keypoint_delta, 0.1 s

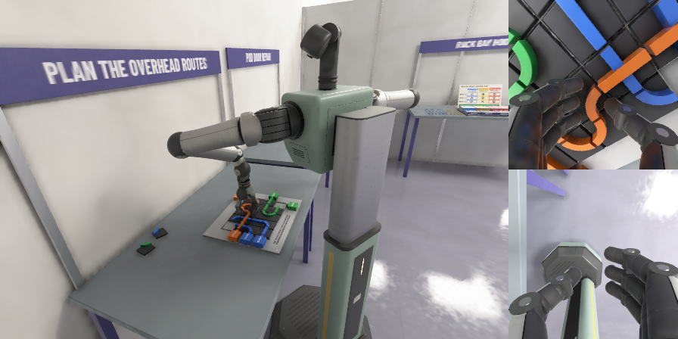R 507 587 1340, 5 100 -1, 99 -5 -9, 26, tips 0 -23 145, 23 21 146, 0 21 146, -23 21 146. L -72 692 1030, 4 100 1, -93 4 -37, 28, tips 0 22 144, 23 -20 146, 0 -23 146, -23 -21 146. Base. Camera 1550, -2 41 91, 100 6 0

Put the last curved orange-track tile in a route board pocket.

R500500500495500501504500500t500500500i500500500m500500500r500500500 L496484500495501498507500502t500507501i500498500m500502500r500499500 B500500500
